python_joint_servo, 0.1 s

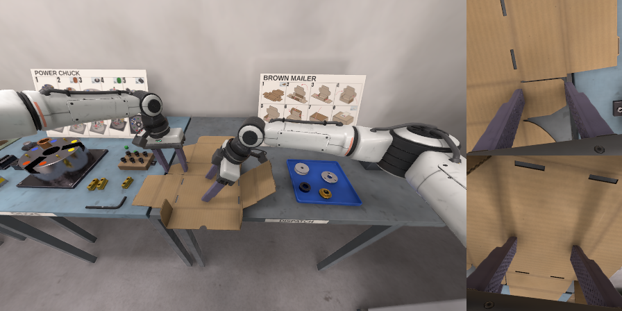R joints 82 25 -91 94 91 -57 -18, 471 48 19, 5 51 -86, -100 10 0, 80. L joints 102 24 -118 68 112 -71 32, 571 172 14, 0 -6 -100, 10 99 -6, 60. Torso joints 341. Base. Head -5 43. Camera 151 -8 455, 73 -7 -68, -9 -100 0
right.servo_j([1.425, 0.442, -1.585, 1.648, 1.594, -0.990, -0.316])
right.gripper.move(0.080)
left.servo_j([1.772, 0.424, -2.063, 1.195, 1.955, -1.238, 0.554])
left.gripper.move(0.060)
torso.move(0.341)
base.move(0.000, 0.000, 0.000)
head.move(-0.092, 0.752)

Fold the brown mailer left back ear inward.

right.servo_j([1.416, 0.434, -1.597, 1.641, 1.578, -0.983, -0.313])
left.servo_j([1.776, 0.427, -2.052, 1.190, 1.965, -1.247, 0.546])
